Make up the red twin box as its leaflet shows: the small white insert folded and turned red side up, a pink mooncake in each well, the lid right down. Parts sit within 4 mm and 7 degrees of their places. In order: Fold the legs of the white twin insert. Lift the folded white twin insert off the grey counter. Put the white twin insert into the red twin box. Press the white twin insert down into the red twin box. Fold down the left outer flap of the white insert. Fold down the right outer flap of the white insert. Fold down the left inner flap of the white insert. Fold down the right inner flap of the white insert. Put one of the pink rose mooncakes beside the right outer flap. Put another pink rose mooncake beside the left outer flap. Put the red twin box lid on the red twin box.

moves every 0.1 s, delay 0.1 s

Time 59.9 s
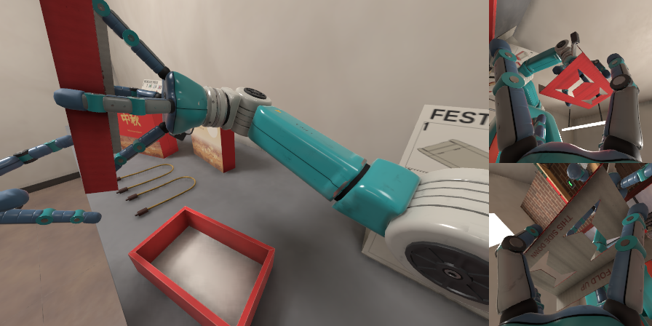C529 R458506300416479450551500414106t500440623i593500611m500560623r408500612e551532275 L443523292584479550449500586126t500573623i595500610m500427623r404500609e371524199 E492529

hold
L506496503
L514494507500499501500
L520492511
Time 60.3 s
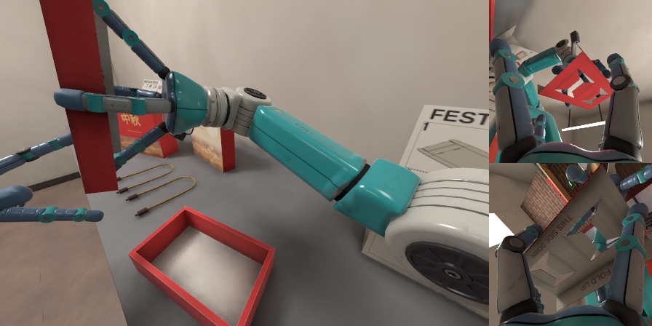C529 R458506300416479450551500414106t500440623i593500611m500560623r408500612e551532275 L445522293584479550449500586126t500573623i595500610m500427623r404500609e371524200 E492529

L521491512501499502500
L516493509
L509496504
L503498501
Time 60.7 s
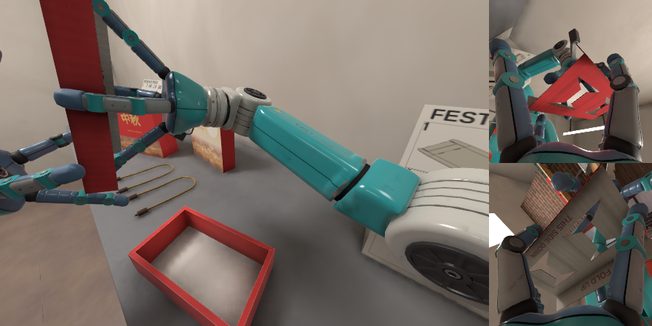C529 R458506300416479450551500414106t500440623i593500611m500560623r408500612e551532275 L453519297584481551448498585126t500573623i595500610m500427623r404500609e372526207 E492529

hold
hold
L502499501
L503498502500501500500
hold
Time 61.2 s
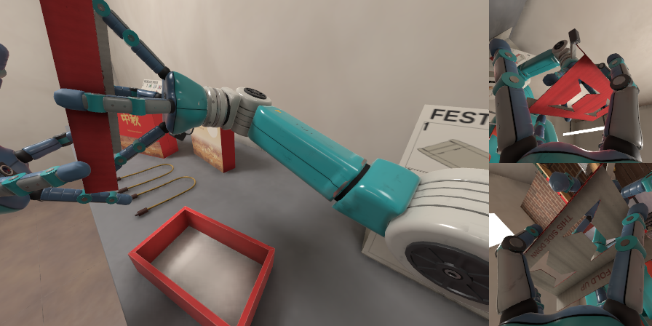C529 R458506300416479450551500414106t500440623i593500611m500560623r408500612e551532275 L453519298584481551448498585126t500573623i595500610m500427623r404500609e372526208 E492529

hold
L500499500
hold
Lt500496500i501500499m500504500
L501498499t500488500m500512500
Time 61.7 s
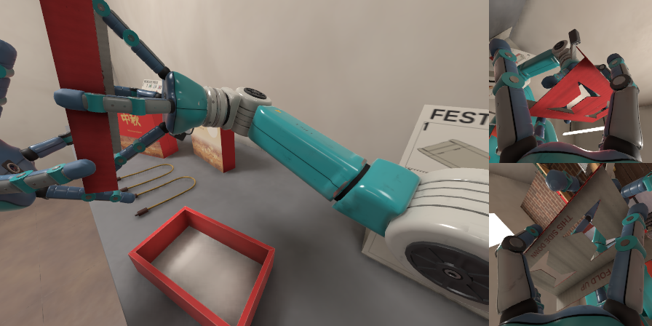C529 R458506300416479450551500414106t500440623i593500611m500560623r408500612e551532275 L454519298584481550449498586126t500573623i595500610m500427623r404500609e372526209 E492529

L502498500t500488500m500512500
Lt500490500m500511500
Lt500493500i502500498m500504500
Lt500498500m500501500
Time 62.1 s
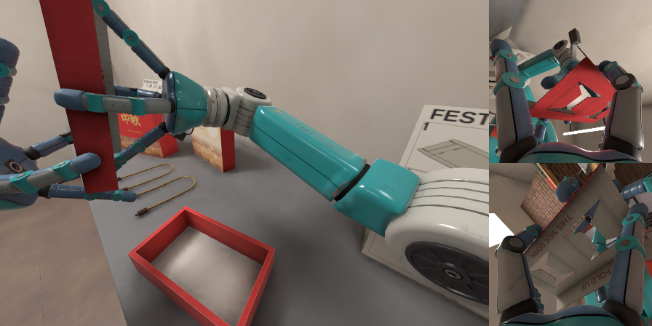C529 R458506300416479450551500414106t500440623i593500611m500560623r408500612e551532275 L454519299584481550449498586106t500560623i594500610m500440623r404500609e372526210 E492529

Lt500503501i501500499m500506501
Lt500500501i499500501m500513501r503500502
Lt500496501i496500503m500516501r506500505
Lt500494501i494500504m500513501
